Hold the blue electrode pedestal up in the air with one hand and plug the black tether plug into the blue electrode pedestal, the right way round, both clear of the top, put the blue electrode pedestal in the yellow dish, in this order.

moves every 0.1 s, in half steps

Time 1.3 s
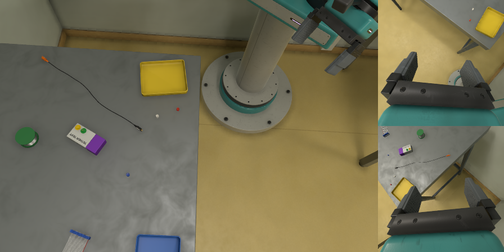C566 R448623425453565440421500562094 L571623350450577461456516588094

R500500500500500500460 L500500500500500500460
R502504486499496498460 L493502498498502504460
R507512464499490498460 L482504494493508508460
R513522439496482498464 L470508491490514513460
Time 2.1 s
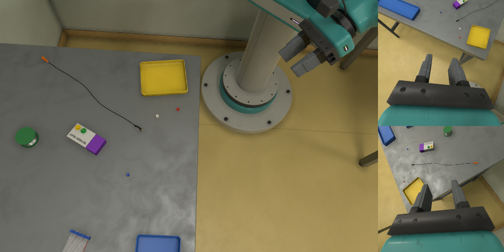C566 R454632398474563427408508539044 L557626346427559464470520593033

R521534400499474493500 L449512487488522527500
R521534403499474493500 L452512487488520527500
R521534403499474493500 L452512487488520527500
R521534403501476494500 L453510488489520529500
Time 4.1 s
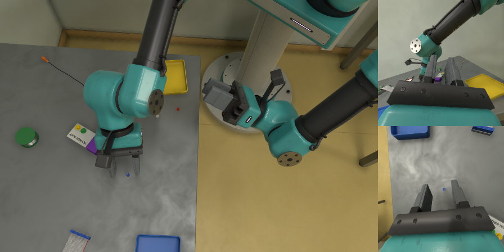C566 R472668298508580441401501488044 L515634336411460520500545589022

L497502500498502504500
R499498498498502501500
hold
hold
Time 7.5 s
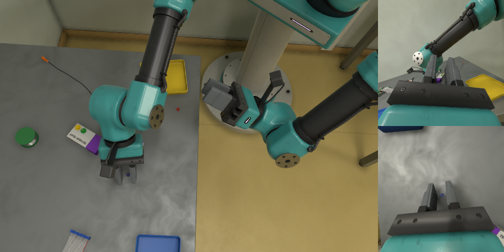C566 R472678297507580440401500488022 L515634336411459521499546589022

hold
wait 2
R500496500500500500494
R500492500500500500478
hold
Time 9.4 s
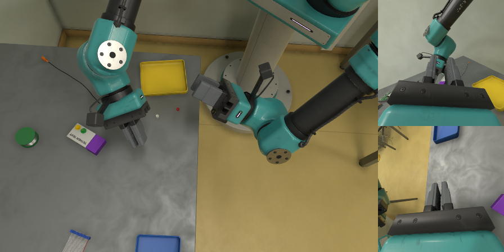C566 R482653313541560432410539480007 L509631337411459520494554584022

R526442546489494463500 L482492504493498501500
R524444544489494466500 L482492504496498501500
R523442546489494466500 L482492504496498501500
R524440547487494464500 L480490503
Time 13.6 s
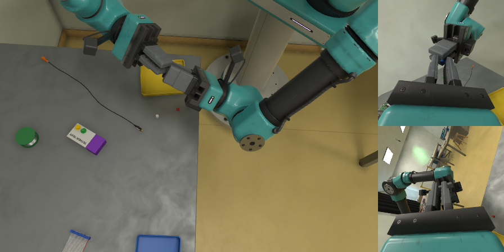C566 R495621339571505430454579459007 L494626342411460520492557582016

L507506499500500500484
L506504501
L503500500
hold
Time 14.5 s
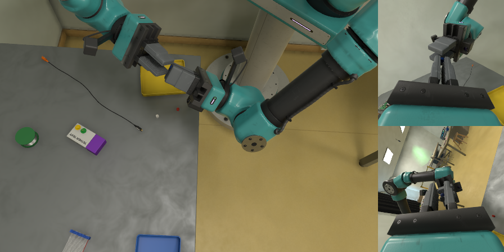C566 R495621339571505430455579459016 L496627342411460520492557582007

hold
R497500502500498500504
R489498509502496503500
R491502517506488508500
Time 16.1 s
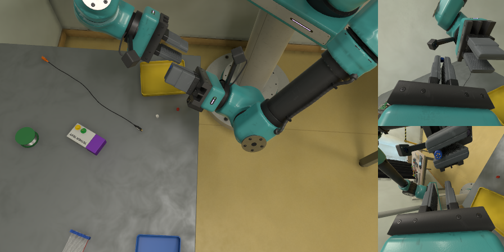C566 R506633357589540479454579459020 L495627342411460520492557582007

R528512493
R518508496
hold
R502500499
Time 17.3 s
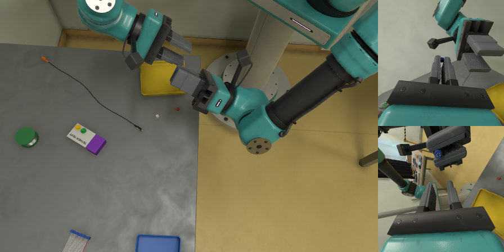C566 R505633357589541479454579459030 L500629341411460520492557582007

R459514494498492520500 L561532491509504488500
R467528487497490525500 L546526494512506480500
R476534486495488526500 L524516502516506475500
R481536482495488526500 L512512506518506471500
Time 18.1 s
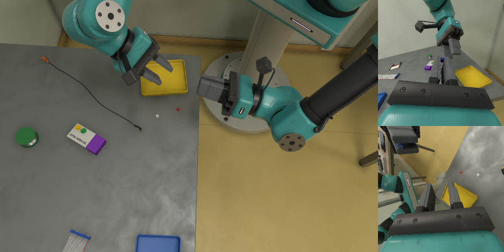C566 R493645351570571488436554446030 L512637341403489522517534592007

R480536480497488528500 L513512507519508470500
R480536480497488528500 L513512507518508471500
R478534482495490529500 L515512506518506471500
R478534484494490528500 L515512506518506471500
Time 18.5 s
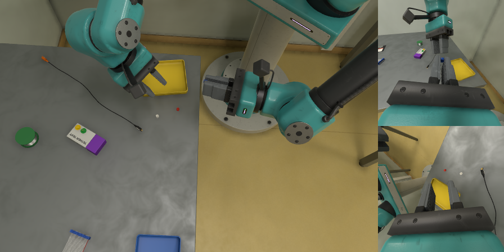C566 R488653347554584492431538439030 L516640342404507527528516595007

R479534483497488528500 L513510507519508470500
R478534482497488528500 L513510507519508470500
R477534480495490529500 L513512507518506471500
R478536482495490529500 L516512508519506470500
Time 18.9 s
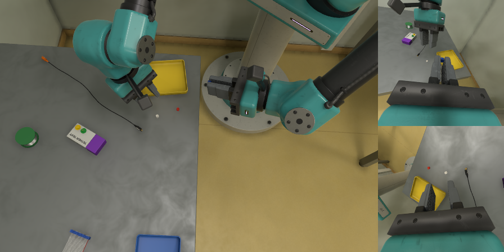C566 R483660343536593493430521432030 L519642344409524534534495594007

R478534482497488528500 L516510508519508470500
R478532482497488528500 L515510509519508470500
R478532482495490526500 L515512509518506471500
R478532482494490528500 L516512508518506471500
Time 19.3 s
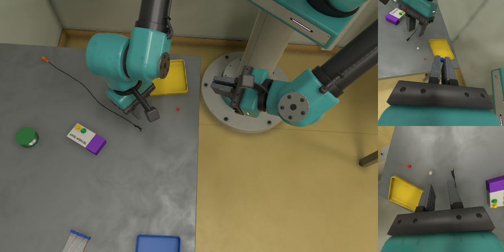C566 R478668339516598492433505426030 L522645346418538543535474590007

R476532483495490529500 L516510508518508471500
R479528483497490525500 L515508509516508472500
R483526485497490522500 L513508507516506475500
R486522488496492518500 L511508504512504480500
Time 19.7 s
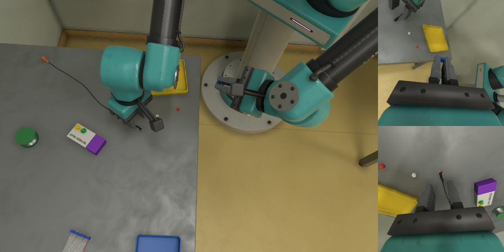C566 R473674335498599490440491421030 L526647347430548553532456584007

R490514490497496512500 L508506504509502488500
R495506496499498508500 L502502503505502494500
hold
R500500500
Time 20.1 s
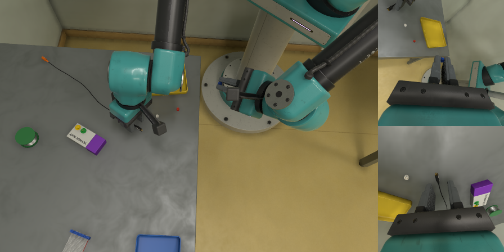C566 R472676334491599489443486419030 L527647348434550556530450581007

hold
hold
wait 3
R501508502499502498486
R502514503
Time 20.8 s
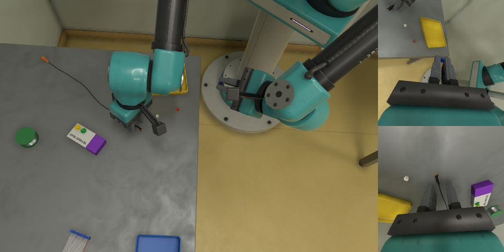C566 R472677334492599488442486420020 L527647348434550556530450581007

R502514503502502499500
R502508503
R501504502500502500500
hold
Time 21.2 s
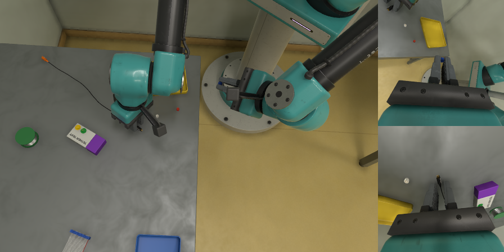C566 R473678335492599489441486421016 L527647348434550556530450581007

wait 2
R500502500500500500497
R500506500
R499508498
R499508498
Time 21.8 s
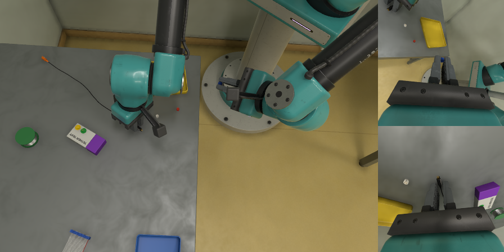C566 R473680334492599489441486421013 L527647348434550556530450581007

R500508500
R500508500
R499508498
R500500500
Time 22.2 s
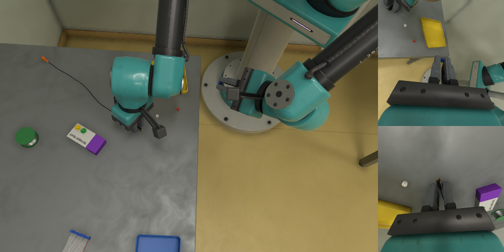C566 R473681334492599489441487421013 L527647348434550556530450581007

hold
hold
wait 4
R499500498500500500487
hold
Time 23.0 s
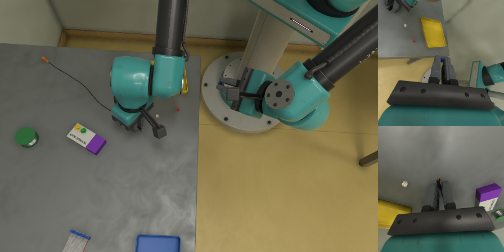C566 R472681334492599489441486421011 L527647348434550556530450581007

hold
hold
hold
hold
R498486504499500498500 L481504505503498498500
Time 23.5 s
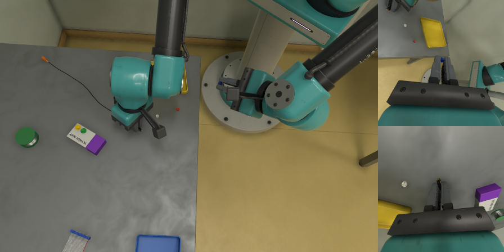C566 R472681334492599489441486421007 L527647348434550556530450581007

R497470510498500494500 L460508511508494494500
R494464522495500486500 L439514519511492491500
R491466535491500479500 L423518522514488489500
R488466543489502476500 L414518524516488488500
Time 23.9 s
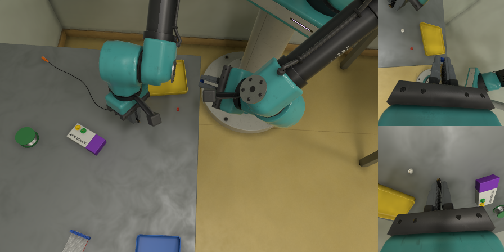C566 R471674339501599485439488421007 L514650352434550556522442578007

R489468541489502476500 L416518522516488488500
R488470540492500476500 L417518524516486488500
R489468541492500476500 L414520526516486488500
R488468543490500475500 L417522527513488487500
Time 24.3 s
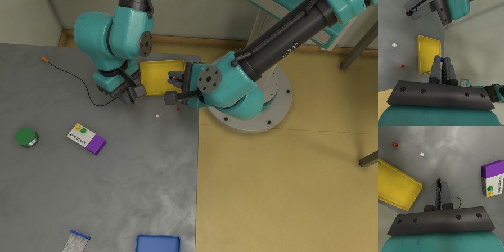C566 R469667348518596477437493422007 L496654357433550556509431572007

R488468540490500475500 L424526529510490490500
R488470537490500477500 L435530533
R490474533492500481500 L447532536503498500500
R492478526495500484500 L462528532
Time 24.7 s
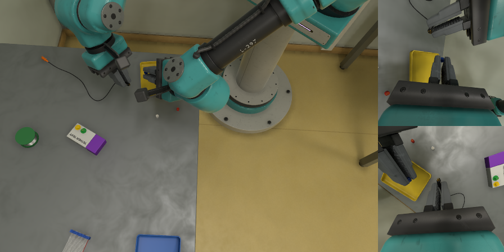C566 R467660356534589470436498423007 L481661365433550555502427568007

R496486518496500488500 L473520521
R497492510 L487510510
hold
hold
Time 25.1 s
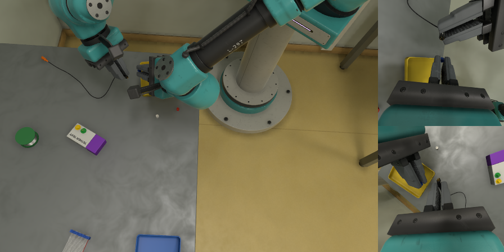C566 R466658359538587468436500423007 L478663368433550555502427568007

L500500500
hold
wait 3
L505488486502498499500
L508476471
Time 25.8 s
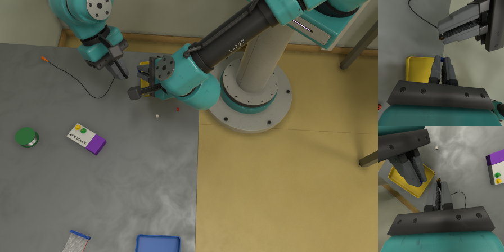C566 R466658359538587468436500423007 L478662366433550555502427568007

L502466453502496496500
L489466447504496495500
L481472459
L478486474
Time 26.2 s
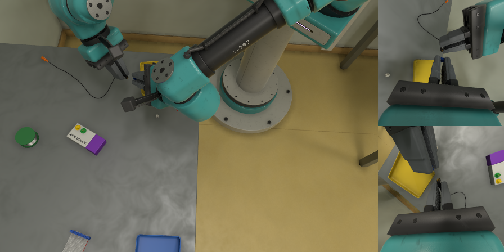C566 R466658359538587468436500423007 L475655356433550555499425567007

L483494488
hold
hold
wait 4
L496504505
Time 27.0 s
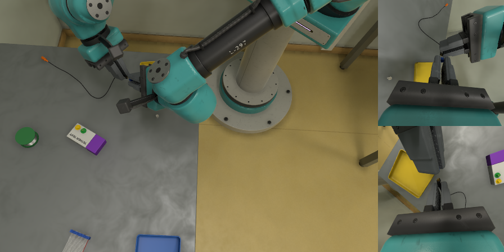C566 R466658359538587468436500423007 L474655355433550555499426567007

L493510511501500502500
L490510510
L491508507
hold
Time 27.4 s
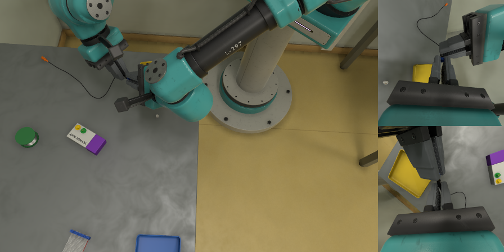C566 R466658359538587468436500423007 L472657357433550555499425566007

hold
hold
hold
L497502502
L494504505
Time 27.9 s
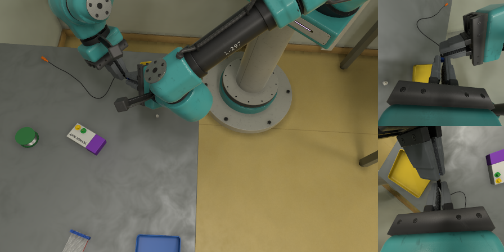C566 R466659359538587468436500423007 L472657357433550555499425566007

hold
hold
L497502502
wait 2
L495504504
L494504505
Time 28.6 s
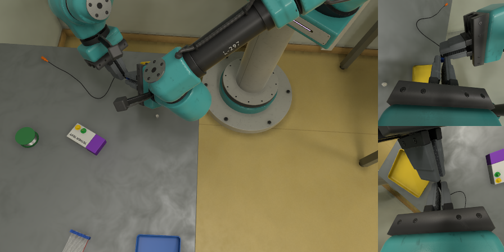C566 R466659359538587468436500423007 L472657358433550555499425566007

L492506506
L491506507
hold
hold
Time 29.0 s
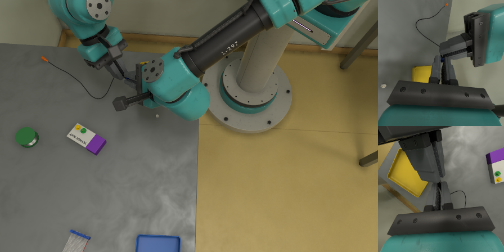C566 R465659359538587468436500423007 L471658358433549555499425566007

L494504505
hold
hold
L494504505
L493506508
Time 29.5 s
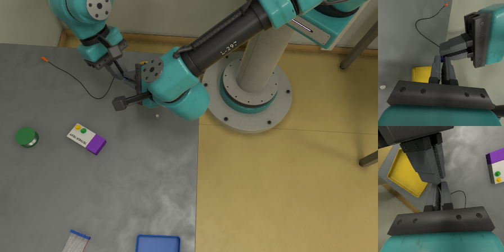C566 R465659359538587468436500423007 L471658359433549555499425566007

L492506509
L490506510
hold
L492506509
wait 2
L496504505
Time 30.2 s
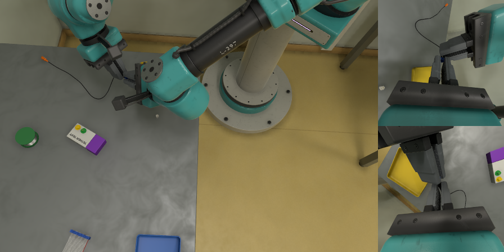C566 R465659359537587468436500423007 L470658359432549555499425566007

L501500502
L503496498
L505496496
L505496496
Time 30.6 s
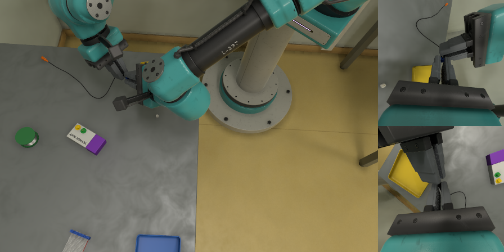C566 R466658359538587468436500423007 L471658358433550555499425566007

hold
hold
L502500499500500500510
L502500499500500500509
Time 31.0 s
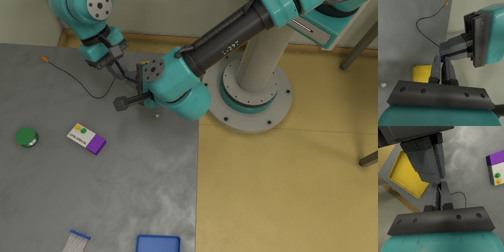C566 R466658359538587468436500423007 L472657358433550555499425566007

hold
hold
hold
hold
L513490490500500500514
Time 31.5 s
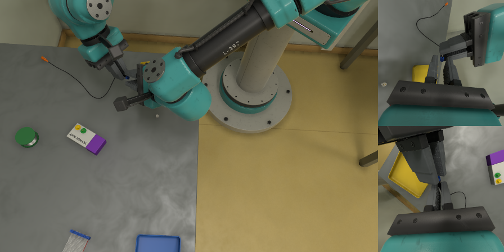C566 R466658359538587468436500423007 L472657358433550555499425566016

L527480479
R505502504502498506500 L543474464
R508506507508496514500 L557472456
R512508509512492521500 L563474451
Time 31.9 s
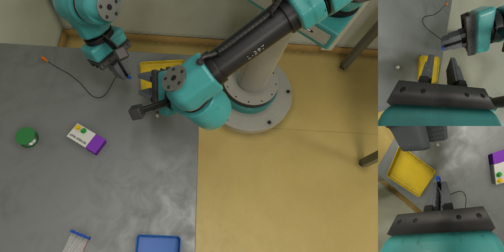C566 R467659360533590472438498421007 L482651349433550555499425566030

R517512512512488529500 L563480448
R518512514512486531500 L559484452
R520510512511484530500 L552486457
R518510514508482529500 L540490466
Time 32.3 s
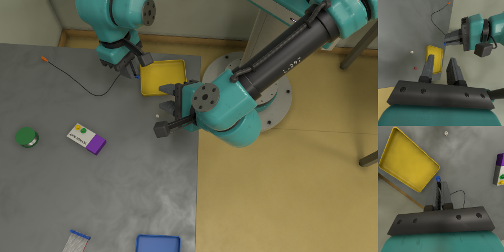C566 R471662363514597483448492415007 L494648339433549555499425566030

R521510514506480531500 L530492477
R523510513503478530500 L516496488
R524510512501478527500
R525510513497476525500
